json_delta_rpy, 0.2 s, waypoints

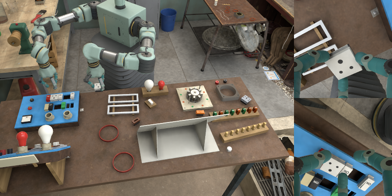R 580 -94 914, 1 0 -100, -75 66 -1, 42, tips 0 -30 147, 25 14 146, -25 14 146. L 453 185 976, -1 1 -100, 70 -72 -2, 49, tips 0 30 146, 29 -16 147, -29 -16 147. Base. Camera 1059 979 1903, -55 -41 -73, -60 80 1

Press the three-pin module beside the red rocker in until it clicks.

{"right": {"position": {"x": -53.2, "y": -55.6, "z": 25.4}, "rotation": {"roll": 0.1, "pitch": 0.8, "yaw": 2.5}, "thumb": {"thumb_x": 0.0, "thumb_y": 0.7, "thumb_z": -0.4}, "index": {"index_x": 0.4, "index_y": 0.3, "index_z": 0.1}, "middle": {"middle_x": -0.5, "middle_y": 0.2, "middle_z": 0.1}}, "left": {"position": {"x": 40.1, "y": -69.4, "z": -16.3}, "rotation": {"roll": 0.3, "pitch": -0.4, "yaw": 0.5}, "grip": 0.24, "thumb": {"thumb_x": 0.0, "thumb_y": -10.1, "thumb_z": -3.5}, "index": {"index_x": -15.1, "index_y": 8.0, "index_z": -5.8}, "middle": {"middle_x": 16.0, "middle_y": 8.8, "middle_z": -6.0}}, "base": {"forward": 0.1, "left": -0.2, "turn_left": 0.0}}
